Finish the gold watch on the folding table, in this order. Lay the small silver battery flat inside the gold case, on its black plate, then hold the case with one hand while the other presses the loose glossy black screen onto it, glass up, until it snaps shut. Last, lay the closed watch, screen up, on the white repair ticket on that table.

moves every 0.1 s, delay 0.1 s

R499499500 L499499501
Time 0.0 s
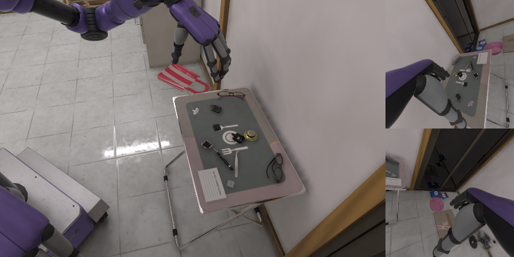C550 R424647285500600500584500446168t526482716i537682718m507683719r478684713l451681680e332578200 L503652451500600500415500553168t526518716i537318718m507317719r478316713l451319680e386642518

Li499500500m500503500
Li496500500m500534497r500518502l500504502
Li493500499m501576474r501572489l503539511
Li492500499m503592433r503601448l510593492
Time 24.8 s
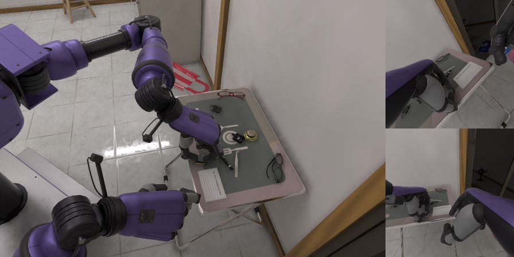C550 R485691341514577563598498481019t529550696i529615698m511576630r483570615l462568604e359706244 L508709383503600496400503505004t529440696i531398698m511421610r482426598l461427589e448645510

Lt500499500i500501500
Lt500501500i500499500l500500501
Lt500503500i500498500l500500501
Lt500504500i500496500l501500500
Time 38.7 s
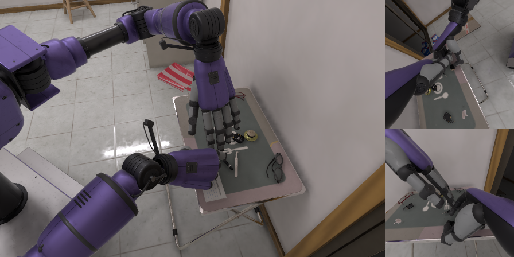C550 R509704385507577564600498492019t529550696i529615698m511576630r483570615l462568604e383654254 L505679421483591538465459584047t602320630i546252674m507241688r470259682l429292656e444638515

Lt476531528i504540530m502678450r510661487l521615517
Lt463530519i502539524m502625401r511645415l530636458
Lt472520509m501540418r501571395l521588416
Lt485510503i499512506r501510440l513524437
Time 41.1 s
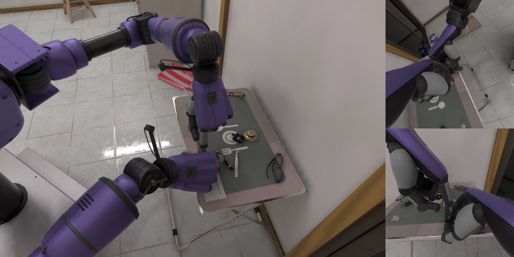C550 R508710385507577564600498492011t529555696i530608699m511576630r483570615l462568604e382658255 L504691410483591539465458584000t557364665i550308713m509430612r483434603l461435596e448641510

Rt500499500i500498499 L499503500
Rt500502498i500496497m500500498r500500498l501501498
Rt500504498i501494497m500499494r500500495l501501495
Rt500506498i501494497r500500495l502501495
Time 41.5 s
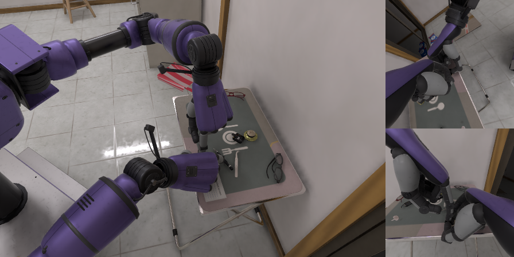C550 R509710385507577564600498492010t530554696i530606698m511576629r483570615l463568604e382658255 L504693409483591538465458584000t557364665i550308713m509430612r483434603l461435596e448642510

R499499500t500507498i501493497m500500494r500500495l501501496
Rm500500494r500501495l501501496 L499501501
Rm500500494r500501495l501501496 L499503501
Rm500500495r499501495l500501496 L500505501501500500500
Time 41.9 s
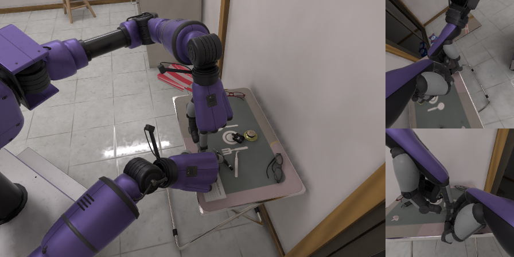C550 R509710385507577564600498492010t529554696i530606698m511575621r483570608l463570598e382658255 L504693409484591538465458584000t557364665i550308713m509430612r483434603l461435596e448642511

Rm500500495r499501495l500501496 L500505501502500501500
Rm500501495r499501495l500501496 L500506502503500501500
Rm500501496l500501496 L501509503504500501500i500499499
Rt500505499i501495498m500502497r500502497l500501497 L501511504505500502500
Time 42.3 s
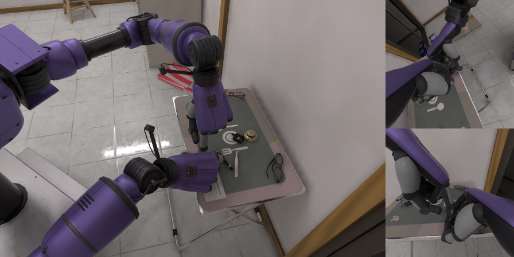C550 R509710385507577564600498492010t529554696i530606698m511576614r483571601l462572592e382658255 L504694409483591538465458584000t557364665i550309713m509430612r483434603l461435596e448642510

Rt500504499i500496499m500502499r500503499l500501500 L500513504507500502500
Ri501496499m500501502r500502502l501500502 L500513504
Rm500500504r499500503l501499503 L499513504
Rt500503499i501496498m500499504r500499503l501499503 L499513505509499502500
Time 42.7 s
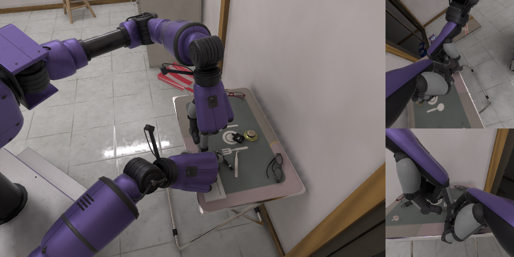C550 R508710385507577564600498492011t529555696i530606699m511578611r483574599l462573590e382658255 L505694409483591537466459585000t557364665i551310713m509430612r483434603l461435596e447642511

Li498497499
Li498496499
L498510504509499502500
L497506503507499501500i497496500
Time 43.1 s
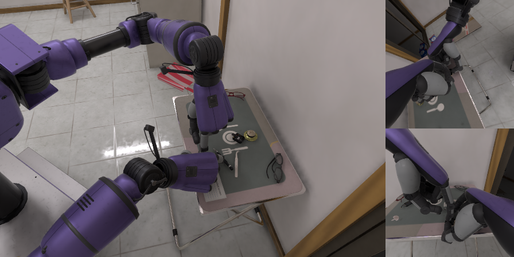C550 R508710385507577564600498492010t529555696i530606699m511577616r483573603l462572593e382658255 L505695409483592536465460585000t557364665i552310713m509430612r483434603l461435596e447642512

L497502501506499500500i497496499
L498498499504499500500i498495499
Rm500500501r500500501l501499501 L499492500503500500500e513501485
L499483503
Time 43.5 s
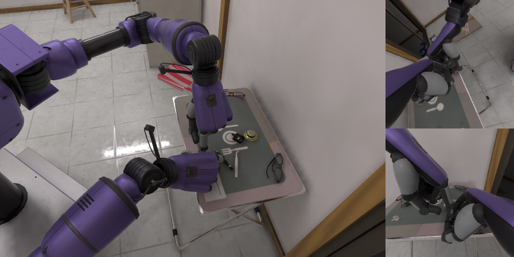C550 R509710385507577564600498492011t529554696i530606699m511577616r483573603l462572593e382658255 L504695410484592536465460585000t557364665i549308712m509430612r483434603l461435596e446642512

R499494499 L500478508i500498499
R500486496 L501479514i501502500
R503481488e500492495 L505479520i501503501
R507482476e500482488 L513475523i501503501
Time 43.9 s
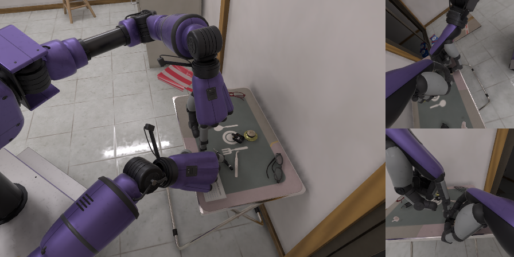C550 R509707384507576564600498491011t529554696i530606699m511577616r483573604l462571594e382657254 L504687413484591538465459584000t557364665i549305712m509430612r483434603l461435596e446640512

R511487466t501505498i501495498m500501499r499501499l501501499e499482485 L523476518
R513494461m500501498r499501497l500501498e497495485 L534483507
R512500463t501506498i501494498m500501496r499501496l500501497e496506488 L535490498
R510504468m500501496r500501496l500501497e496511491 L527495496
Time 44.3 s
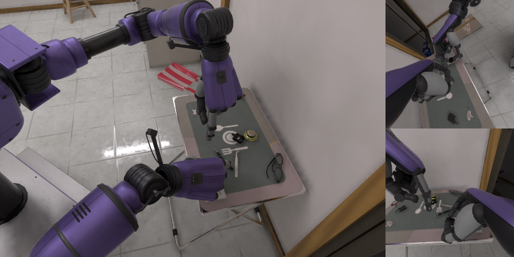C550 R514702372507577564600498491011t530554696i531606699m511578615r482573603l462572593e382648247 L514678420484592537465460585000t557364665i550308713m509430612r483434603l462435596e448638510

R507504475t501507498i501493497m500501496r500502497l500501497 L515497497
R505504482
R503504489r499501498
hold
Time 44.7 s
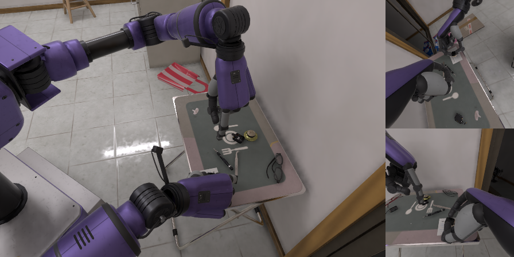C550 R518704360506576564600498492011t530554696i531606699m511579610r482575599l461573590e380651242 L522676419482591538465458584000t557364665i550308713m509430612r483434603l462435596e454639504

hold
hold
Rt500505499i500495498
R499501500t500503499i500496498m500499502r500500502l501500502
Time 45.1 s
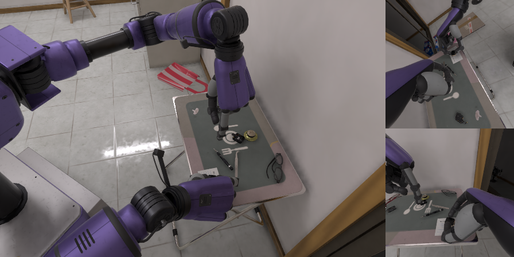C550 R518704359507576564600498492011t530554696i531606699m511579610r482575598l461573589e380651242 L522676419484591538465458584000t557364665i550308713m509430612r483434603l462435596e453639504

R499504500m500499504r500499503l502499503
R498508501m500499505r500499504l502499503
R498509501r500499503l502499503
R498507501
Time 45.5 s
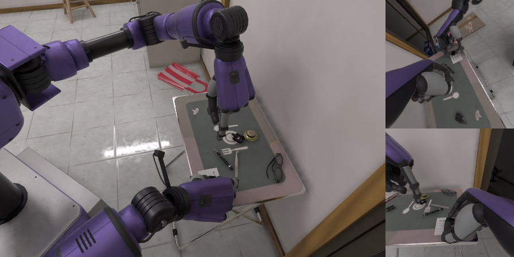C550 R518706359507577564600498492011t530554696i530606699m511578614r482574601l462572592e380652242 L522676419484591538465458584000t557364665i550308713m509430612r483434603l462435596e453639504

R499504500
R499502500m500500501
hold
R498499501t500502499i500498499
